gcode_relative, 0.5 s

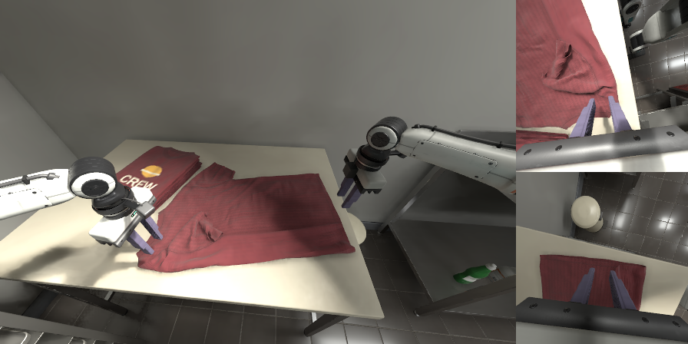R 519 -287 109, 9 0 -100, -100 0 -9, 36. L 382 299 82, 0 0 -100, -98 18 0, 32. Base. Head 0 42. Camera 154 0 560, 74 0 -67, 0 -100 0

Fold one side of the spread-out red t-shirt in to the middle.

T2 G91 G1 X76.5 Y-66.1 Z15.1 A0.1 B0.0 C-12.6 S34.7
